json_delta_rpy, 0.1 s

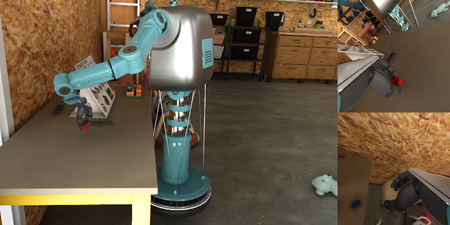R 500 -329 1099, 0 0 -100, 100 -9 0, 40, tips 15 19 124, 21 74 125, 4 74 125. L 198 588 773, 0 0 -100, -15 99 0, 24, tips 15 -26 124, 21 -65 125, 4 -66 125. Base. Camera -598 1505 1223, 38 -87 -31, -91 -42 5

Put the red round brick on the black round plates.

{"left": {"position": {"x": 13.9, "y": -8.9, "z": 13.8}, "grip": 0.10}}
